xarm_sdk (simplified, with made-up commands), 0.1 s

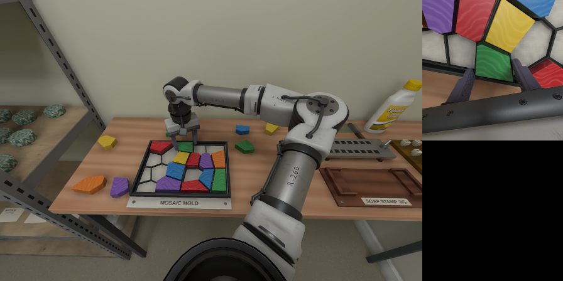R 669 198 36, -1 0 -100, -59 81 1, 66. Base. Camera 250 15 502, 69 13 -71, 19 -98 0
arm.set_servo_cartesian([668.7, 197.8, 36.1, 179.5, -0.6, -144.2])
arm.set_gripper_position(511)
base.move(0.0, 0.0, 0.0)

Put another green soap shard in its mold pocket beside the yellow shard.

arm.set_servo_cartesian([667.9, 206.9, 52.1, 179.5, -0.6, -146.7])
base.move(-0.1, 0.1, 0.0)
